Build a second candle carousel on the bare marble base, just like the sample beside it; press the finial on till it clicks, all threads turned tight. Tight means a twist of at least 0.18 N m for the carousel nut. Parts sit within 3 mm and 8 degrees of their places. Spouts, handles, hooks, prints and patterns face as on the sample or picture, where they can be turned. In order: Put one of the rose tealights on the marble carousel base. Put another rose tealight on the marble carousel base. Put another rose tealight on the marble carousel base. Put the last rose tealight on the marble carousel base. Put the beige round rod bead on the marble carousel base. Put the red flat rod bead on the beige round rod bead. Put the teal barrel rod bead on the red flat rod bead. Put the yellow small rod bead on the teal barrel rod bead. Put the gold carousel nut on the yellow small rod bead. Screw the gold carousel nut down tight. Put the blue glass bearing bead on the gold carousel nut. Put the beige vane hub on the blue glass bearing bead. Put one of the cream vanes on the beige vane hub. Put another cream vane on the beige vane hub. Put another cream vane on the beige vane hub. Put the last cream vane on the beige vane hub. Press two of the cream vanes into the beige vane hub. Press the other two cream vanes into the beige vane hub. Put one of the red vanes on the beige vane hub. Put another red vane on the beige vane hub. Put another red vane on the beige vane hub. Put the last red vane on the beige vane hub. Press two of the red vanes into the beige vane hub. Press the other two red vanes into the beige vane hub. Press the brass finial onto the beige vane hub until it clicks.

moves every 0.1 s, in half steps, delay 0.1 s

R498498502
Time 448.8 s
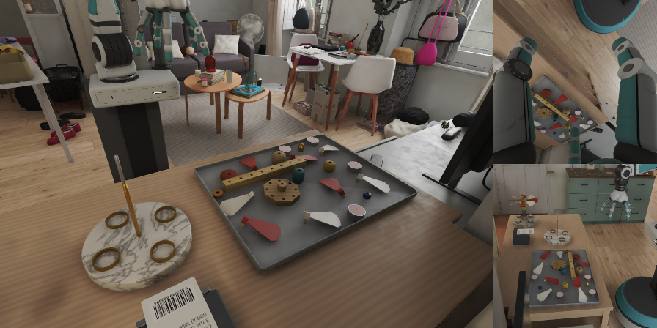C534 R450533438500600500591500542158t500410647i585472647m553573647r447573647l415472647e378461509

R492502499500508500500t500504500i496501500m498497500r502497500l504501500
R483510493500522500500t500507500i493502500m496494500r504494500l507502500
R472516487500540500500t500510500i491503500m494492500r506492500l509503500
R462522483500554500500t500510500i491503500m494492500r506492500l509503500
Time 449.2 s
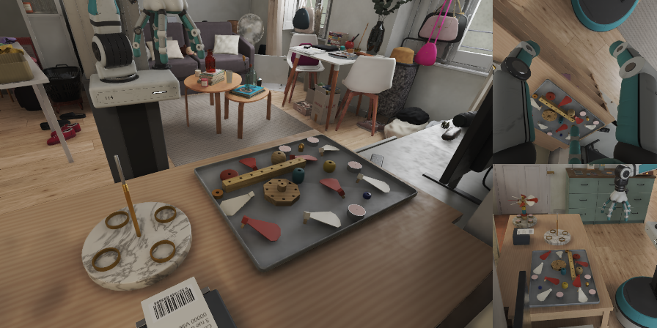C534 R448534437500600500595500531152t500416647i580474647m549568647r451568647l420474647e378461510

R456526482500560500500t500508500i490503500m494492500r506492500l510503500
R454526482500564500500t500506500i490503500m494492500r506492500l510503500
R454526482500564500500t500505500i490504500m494491500r506491500l510504500
R458526483498560500500t500506500i490504500m494491500r506491500l510504500
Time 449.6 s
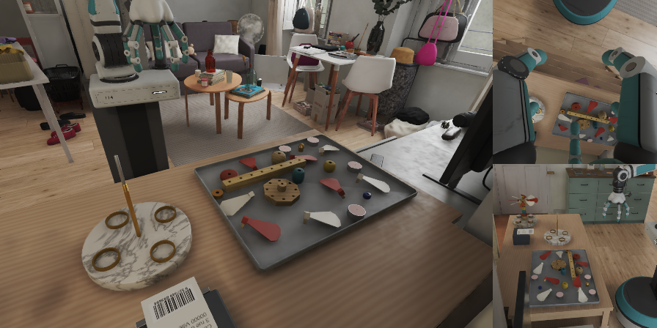C534 R438541432500600501598500478125t500427647i566478647m541556647r459556647l434478647e376461511

R464522486498550500500t500507500i490504500m494491500r506491500l510504500
R471516489500538500500t500508500i490503500m493491500r507491500l510503500
R483508493500524500500t500508500i489503500m493491500r507491500l511503500
R492502497t500508500i489503500m493491500r507491500l511503500
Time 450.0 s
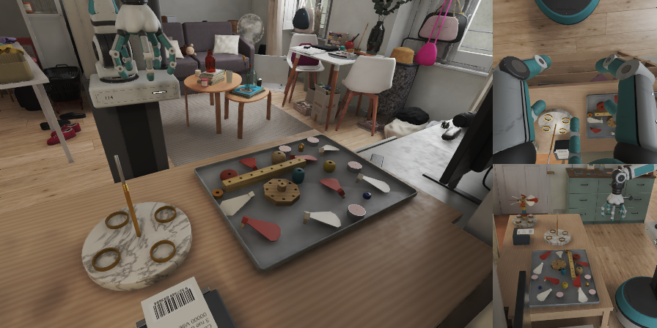C534 R432545430500600500587500450101t500437647i554483647m533545647r467545647l446483647e375461511

Rt500508500i489504500m493491500r507491500l511504500
Rt500508500i489504500m493491500r507491500l511504500
Rt500509500i489504500m493491500r507491500l511504500
Rt500510500i489503500m493490500r507490500l511503500
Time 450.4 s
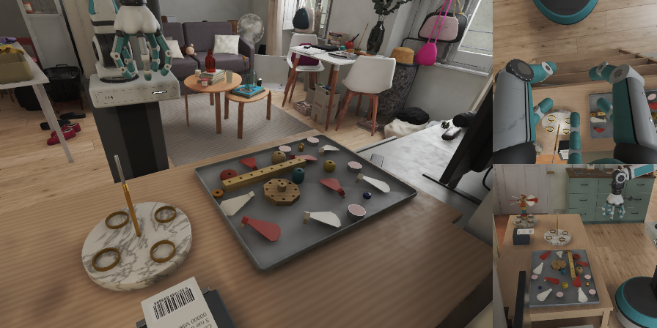C534 R432545429500600500586500450079t500446647i542487647m526536647r474536647l458487647e375461511

Rt500511500i494502500m497495500r503495500l506502500
R496498501t500511499i494502499m497495499r503495499l506502499
Rt500511499i495501499m497496499r503496499l505501499
Rt500506500
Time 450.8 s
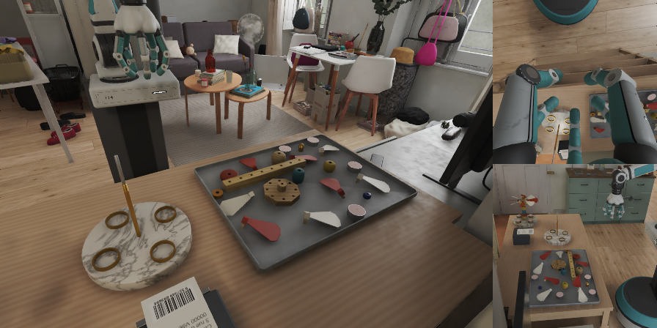C534 R432545429500600500587500450058t500459647i533489647m521528647r479528647l467489647e375461511

Rt500505500
Rt500505500
Rt500512495i484506493m490486493r510486493l516506493 B501500500
Rt500502500i500501500m500500501r500500501l500501500 B506502502
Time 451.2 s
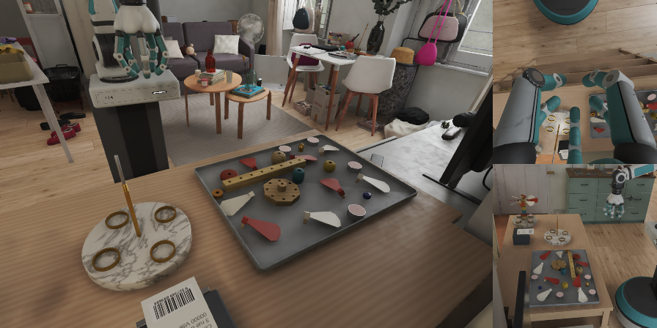C534 R432545430500600500587500450048t500467646i530490646m518525646r482525646l470490646e375461512

Rt500509497i488504495m493490495r508490495l512504495 B514506505
Rt500496502i508497503m505507503r495507503l492497503 B524510508
R503500496t500496502 B533514511
Rm505507503 B540517513
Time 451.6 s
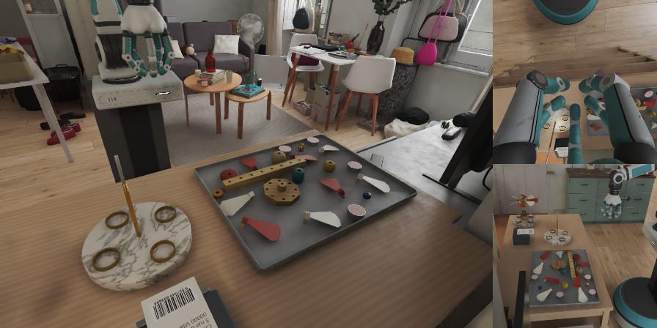C534 R439545426500600500587499452037t500472645i524492644m515521644r485521644l476492644e380461507

B545519515
Rl499500501 B549521517
B552522518
B553522518
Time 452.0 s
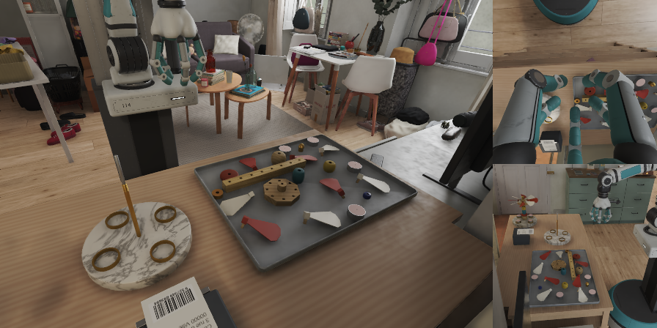C534 R461545414500600500590500456047t500468647i530490646m518525646r481526646l469490647e397461494

B552521518
B549520517
R496498501 B544519515
B538516513
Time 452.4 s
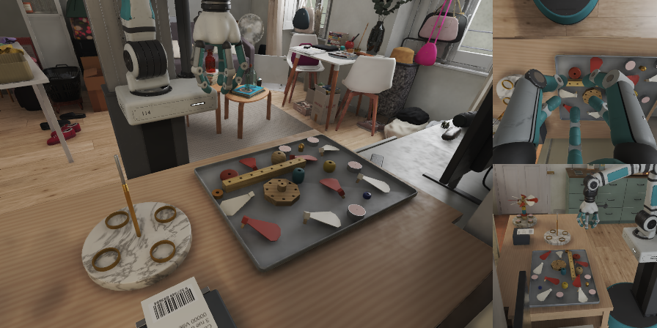C534 R488545402500600500592500461048t500468647i530490646m518525646r481526646l470490647e422461476

B531513510
B522509508
B513505505
hold
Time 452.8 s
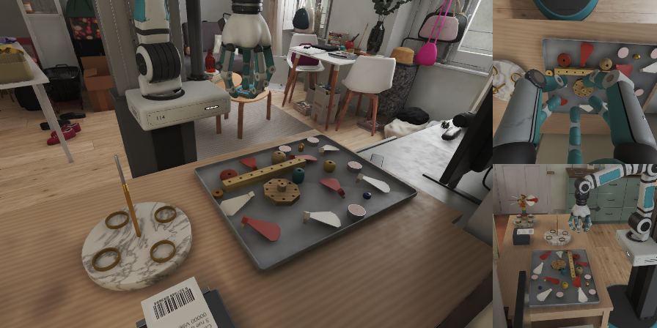C534 R499545397500600500593500464048t500468647i530490646m518525646r481526646l470490647e430461471

hold
hold
hold
hold
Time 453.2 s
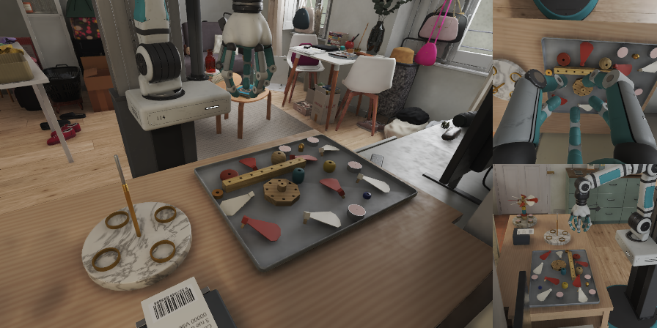C534 R499545397500600500593500464048t500468647i530490646m518525646r481526646l470490647e431461470

hold
hold
R520510503
R548524506500502500500
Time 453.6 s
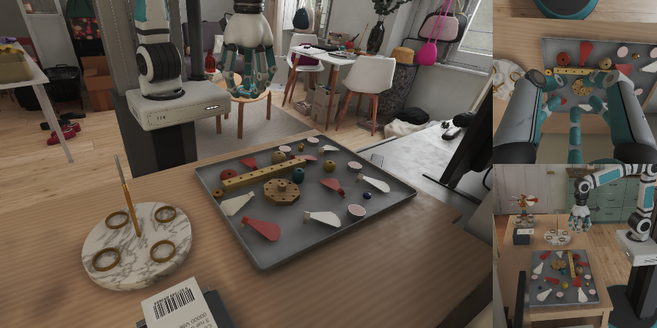C534 R500545397500600500593500463048t500468647i530490646m518525646r481526646l470490647e431461470

R572536508
R583542510500502500500
R589544511500504498500
R591542511
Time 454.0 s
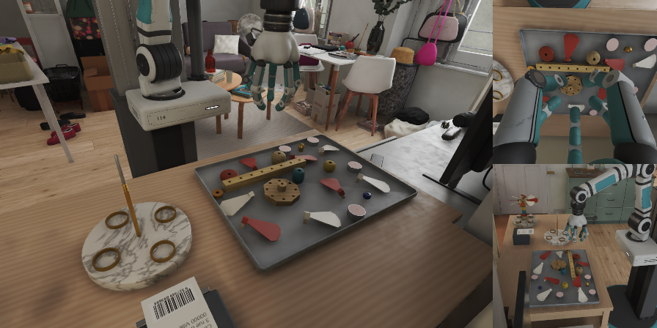C534 R517554399499600500592501462048t500468647i530490646m518525646r481526646l470490647e440462463

R591542511500502498500
R591542511500502498500
R591542511500504498500
R591544511
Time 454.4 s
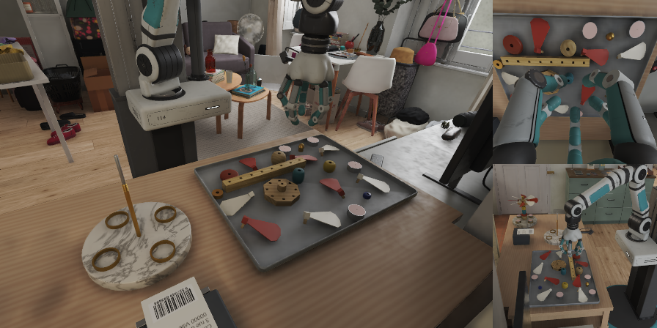C534 R538564402500600500592500460048t500468647i530490646m518525646r481526646l470490647e455467455

R591544511498502498500
R589546511498502498500
R587548511500504498500
R585550510
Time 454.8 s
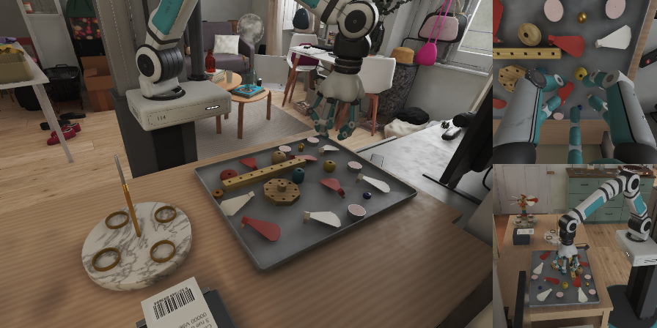C534 R559574404500600500591500458048t500468647i530490646m518525646r481526646l470490647e472476450

R582556510500502498500
R572560508498502498500
R548554506498502498500
R524544504500502498500
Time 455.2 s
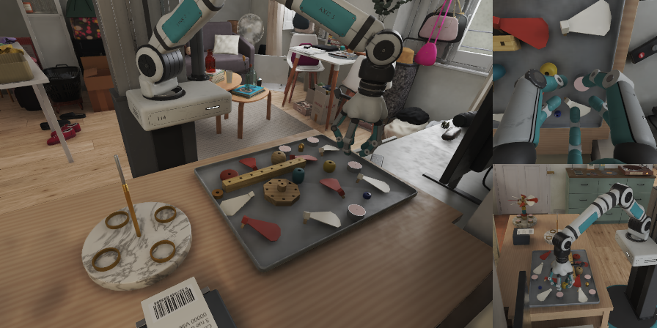C534 R577589406500600500590500456048t500468647i530490646m518525646r481526646l470490647e489491446

R506524501
hold
hold
hold
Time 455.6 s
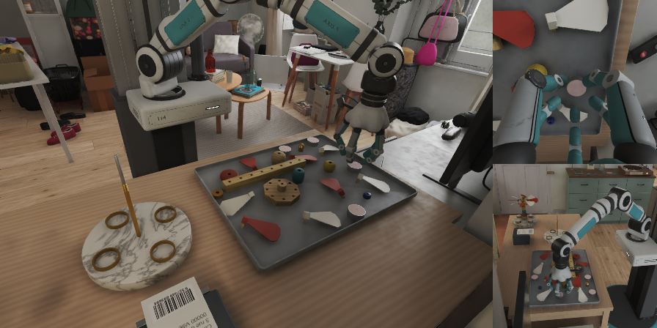C534 R578592406500600500590500455048t500468647i530490646m518525646r481526646l470490647e491493445

R502514500
R504528501
R502532500
R498524500498502500500
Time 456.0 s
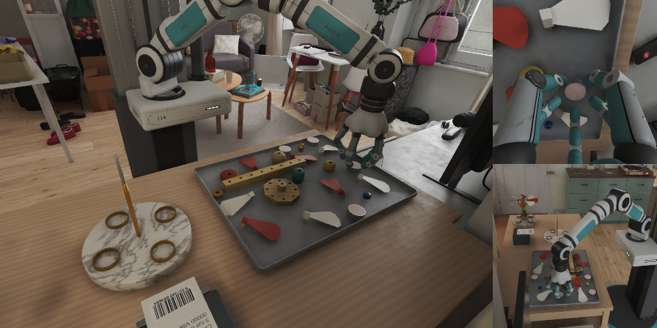C534 R579596406500600500590500455048t500468647i530490646m518525646r481526646l470490647e492495445

R496514501
R498502502500500500500
hold
hold
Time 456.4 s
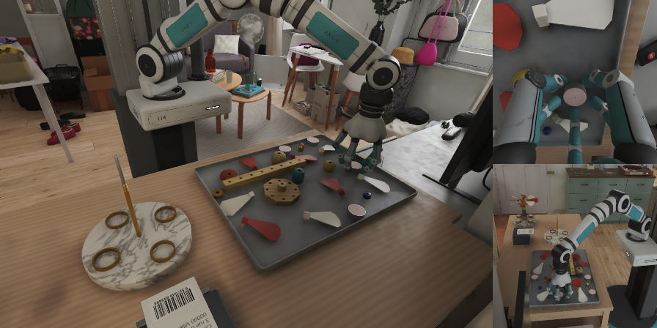C534 R579599406500600500589500455048t500468647i530490646m518525646r481526646l470490647e493496444

Rt500502500i499500500m499499500r501499500l502501500
Rt500505500i496501500m497496500r503496500l505502500
Rt500505500i493503500m495494500r505493500l505502500
Rt500505500i491503500m497496500r503496500l506502500
Rt500505500i496502500m497496500r503496500l506502500
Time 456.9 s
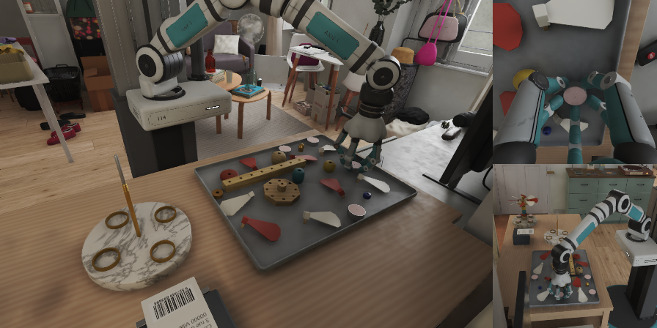C534 R579599406500600500589500455036t500474647i525492646m515521647r485521647l475492647e493496444

Rt500503500m498497500r503496500
Rt500503498i496501498m497496498r503495498l505501497
Rt500506496i491503495m494492495r506492495l509503494
R498494502r505493495l509503495
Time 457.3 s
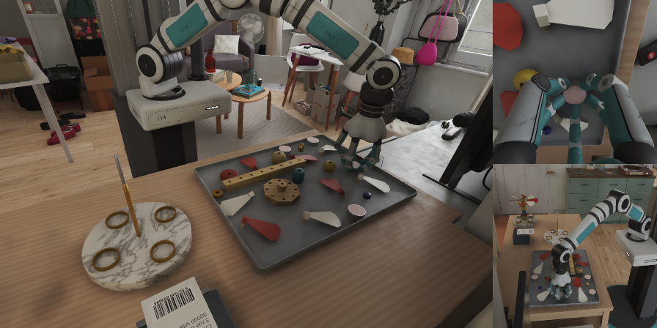C534 R579599406500600500589500455034t500475647i524492647m514520647r486520647l476492647e493496444

R498472502i492502496m495494496
R496450499i493502497l508502497
R485440495
R469440491t500505498
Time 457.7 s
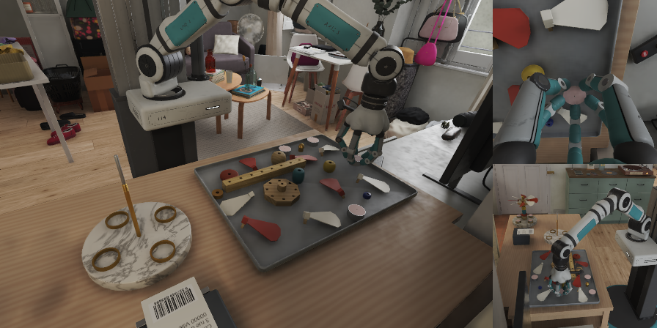C534 R579592406500600500589500455033t500475646i523492646m514519646r486520646l476493646e492494445

R443446480500502500500
R416458472
R400470465500502500500t500503499i496501499m498497499r502497499l504502498
R400478467t500496503i505498504m504505504r496505504l496499503
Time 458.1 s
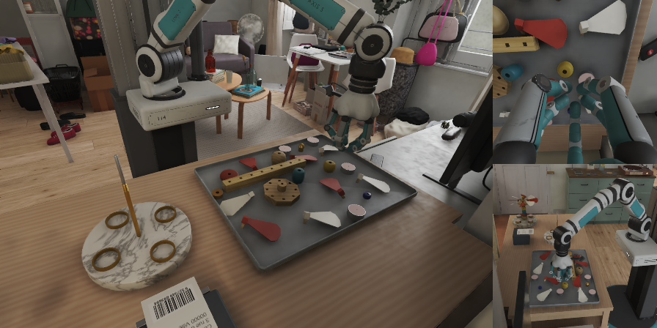C534 R562582400500600500589499454020t500480644i516495643m510514643r490514643l484495643e478481446

R436488481t500495502i506498503m504505503l495498503
R479496494t500500501i500500501m500500501r500500501l500500501
Rt500501501i501500501m500500501r500500501l498499501
Rt500502499i497501499m499498499r502498499l502501499
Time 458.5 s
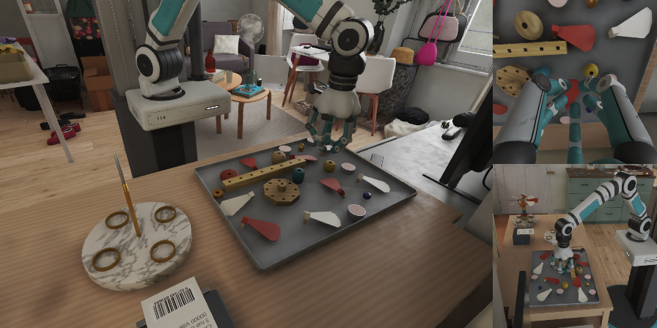C534 R554580397500600500589500454026t500478646i519493646m512516646r488516646l481494646e473478446

Rt500500501i501500501m501501501r499501501l498499501
R502500502500494500500t500497501i504499501m503503501r497503501l496499501
R517506507500478500500t500494501i507498501m505506501r495506501l492497501
R534512512500462500500t500491499i509497500m506508500r494508500l490497500
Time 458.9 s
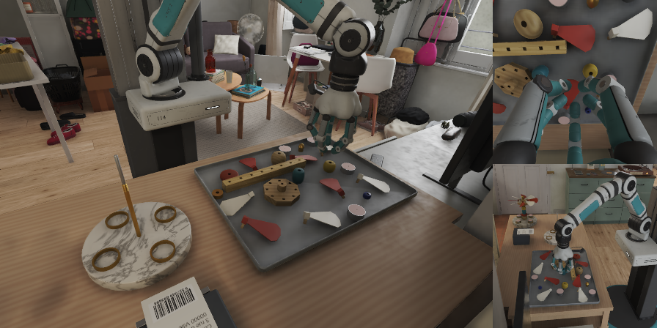C534 R555581398500600500590500457030t500477647i521493647m513518646r487518647l479493646e473478446

R552514519500444500500t500493499m504506500l493498500
R559518522500434500500t500496500
R559524522500432498500
R550530519500436498500
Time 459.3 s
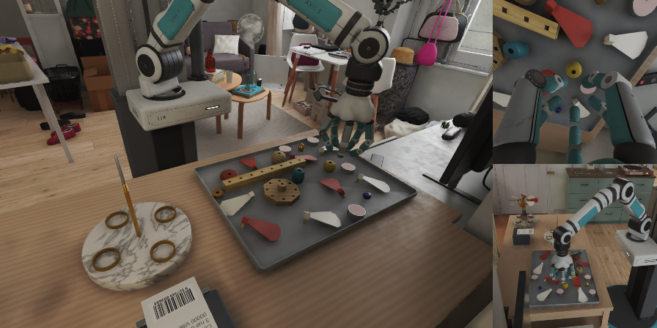C534 R567585402499600500600501500046t500469646i529491646m518524646r482525646l471491646e481484445

R533532512500448500500
R515528507500464500500
R504514503500482498500
hold
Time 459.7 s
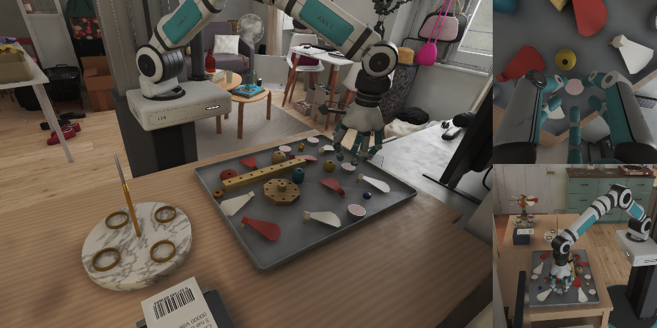C534 R574592404500600500594500535046t500469647i529490646m518525646r481525646l471491646e488491445

hold
hold
R496512499500502500500
R496528497
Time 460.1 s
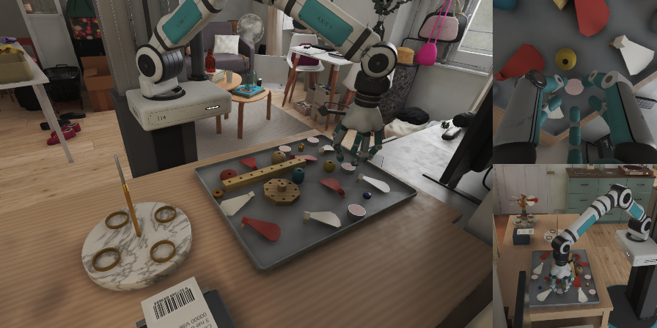C534 R574592404500600500594500534046t500469647i529490646m518525646r481525646l471491646e488490445

R496532497
R496526499
R498512502
R498502502
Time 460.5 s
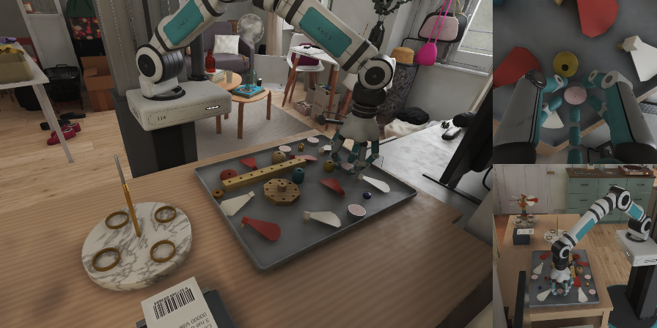C534 R573599403500600500594500534046t500469647i529490646m518525646r481525646l471491646e490493443

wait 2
Rt500502500i499500500m499499500r501499500l501500500
Rt500505500i496501500m497496500r503496500l504501500
Rt500505500r505493500
Rt500505500i496502500m497496500r503496500l504501500
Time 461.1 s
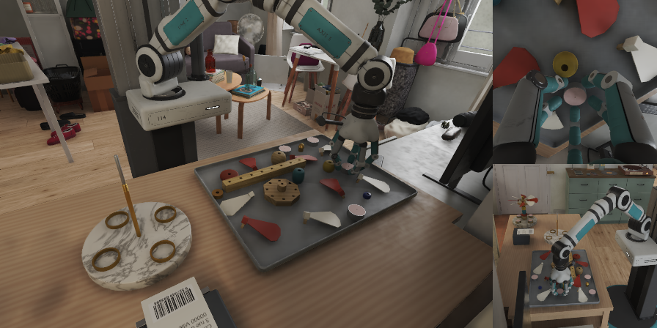C534 R573599404500600500594500534043t500471647i528491646m517524646r482524646l472491646e490493444

R498498500t500505500i496502500m497496500r503496500l505501500
Rt500504500i496502500m497496500r502497500l504502500
Rt500502499i498500499m499498499r501498499l501501499
Rt500505497i494502497m496495496r504495496l505502497
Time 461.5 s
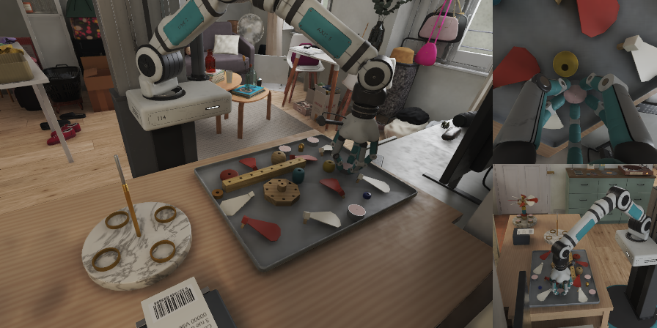C534 R573599403500600500594500534034t500475647i524492647m515520647r486520647l477492647e490493443

R498496500t500506497i493502496m495493496r505493496l506502497
R498474502m496494497r504495497l505501498
R496454501500502500500i496501498r503496498l504501498
R486440498500504500500t500502499i495502498m497496498r503496498l505502498
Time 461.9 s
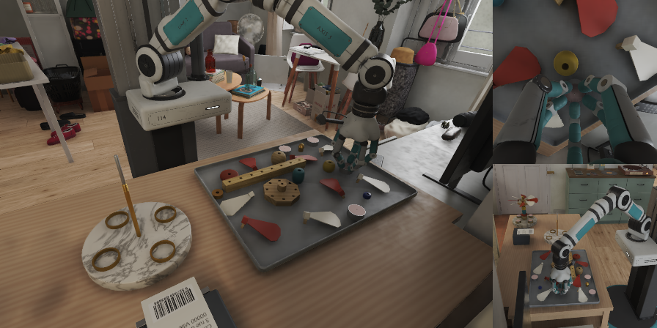C534 R573595404500600500594500534024t500480645i520493645m512516644r488516644l480493645e488491444

R473440491500508500500m498497498
R446446483500512500500r503497498
R421454475500514500500
R404466468500516500500
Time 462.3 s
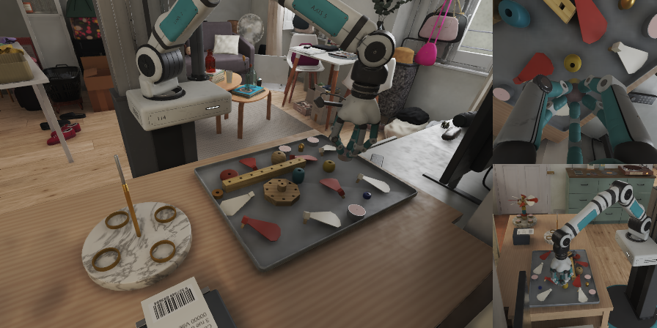C534 R567585402500600500596500528024t500480645i520493645m512516644r489516645l480493645e482485445

R398476467500518500500m497496498r503496498
R398484469500518500500m498497498
R396488470500518502500t500503499i494502497m497496498l506502497
R396490470500518502500t500504498i493503497m496495497r504494497
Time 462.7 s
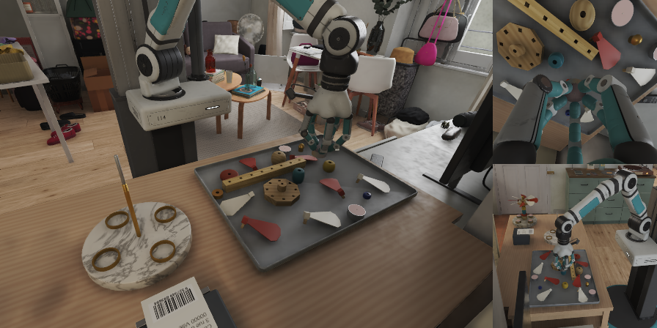C534 R546579394501600500599499515024t500480645i520493645m512516644r489516645l480493645e468475446

R396492470500516500500t500505498i492503496m495494497r505493496l508503496
R394494470500516500500
R394496470500518502500t500504498i493502497m496495497r504495497l507502497
R394498470500518502500i492503496m496494496r505494496l508503496
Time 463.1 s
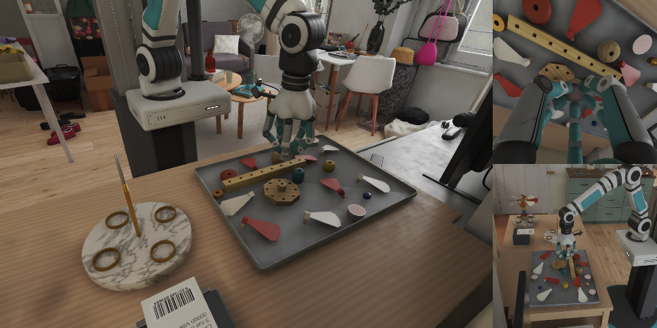C534 R523578387501600500600499502023t500480645i520493645m512516645r489516645l480493645e455469449

R395498472500518502500
R395498472500516502500
R393498472500516500500
R393498472500518500500
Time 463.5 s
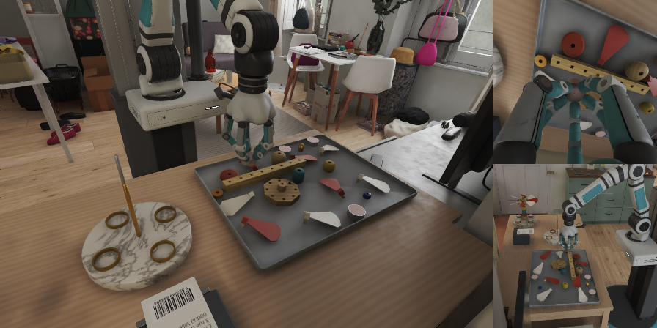C534 R497578380500600500599500487023t500480645i520493645m511516645r489516645l480494645e443465452

R395500472500518502500
R395500472500518502500
R396500470500518502500
R394502470500516502500
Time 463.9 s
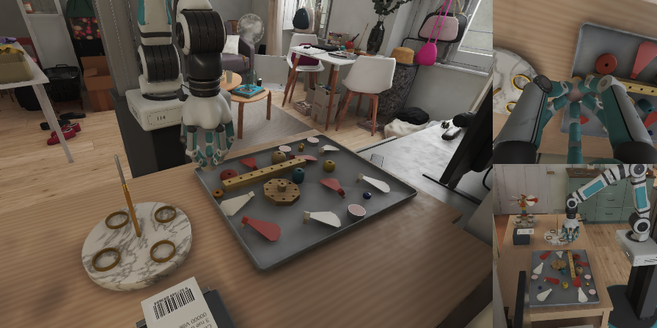C534 R477578374501600500597499475023t500480645i520493645m511516645r489516645l480494645e438464453

R396502468500516502500
R397502464500518502500
R399504461500518500500t500505497
R405508451500518500500
